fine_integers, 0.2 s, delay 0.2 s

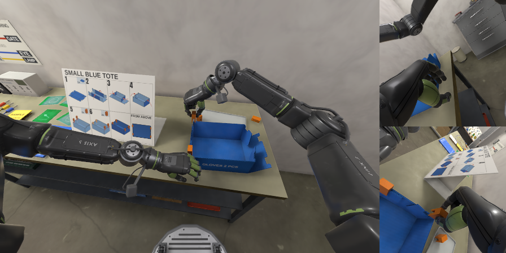R 539 -15 145, 11 0 -99, 9 100 1, 5, tips 16 30 124, 16 56 125, 7 45 63, -10 43 56, -22 42 50. L 305 0 43, -2 -42 -91, 1 91 -42, 31, tips 15 -24 124, 21 -69 125, 4 -70 125, -13 -70 121, -28 -72 109. Base. Head 0 46. Camera 104 0 521, 70 0 -72, 0 -100 0
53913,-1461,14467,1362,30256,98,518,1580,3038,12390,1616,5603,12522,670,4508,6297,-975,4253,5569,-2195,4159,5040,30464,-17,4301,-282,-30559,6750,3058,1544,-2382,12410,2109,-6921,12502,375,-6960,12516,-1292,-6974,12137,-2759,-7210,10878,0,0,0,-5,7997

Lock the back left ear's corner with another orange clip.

53515,-1034,12660,1483,30382,0,0,2072,6239,10987,2316,2540,10769,666,4512,6305,-994,4201,5626,-2145,4122,5071,30490,-4,4289,-276,-30556,6754,3061,1542,-2394,12410,2131,-6972,12497,377,-6965,12513,-1237,-6896,12133,-2765,-7214,10875,-15,2,5,1,7997
